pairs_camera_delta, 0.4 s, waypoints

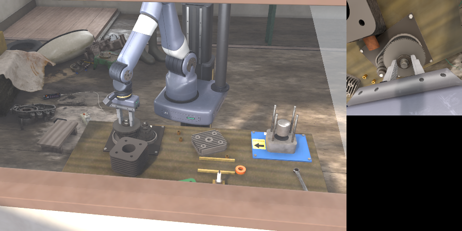R -189 25 1522, 2 83 56, -93 -19 31, 39. Base. Camera 961, -2 -83 -56

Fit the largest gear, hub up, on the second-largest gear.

position x=+0 y=+1 z=+1 rotation rx=+0.5 ry=-0.1 rz=+0.1 grip=+13
